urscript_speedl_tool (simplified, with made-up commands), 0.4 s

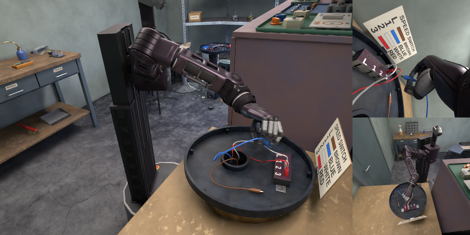R 207 394 498, -4 79 -61, 72 -40 -56, 1, tips 15 28 90, 16 46 92, 6 37 54, -9 35 49, -18 34 44. Base. Camera 575, -4 51 86, 100 7 0

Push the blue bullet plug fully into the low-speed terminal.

speedl(in_tool([0.101, 0.050, -0.019, -0.29, -0.54, -0.96]), a=5)
rq_move(255)
set_thumb([0.000, 0.000, 0.000])
set_index([0.000, 0.000, 0.000])
set_middle([0.000, 0.000, 0.000])
set_ring([0.000, 0.000, 0.005])
set_little([0.000, 0.000, 0.000])
set_base([0.000, 0.000, 0.000])
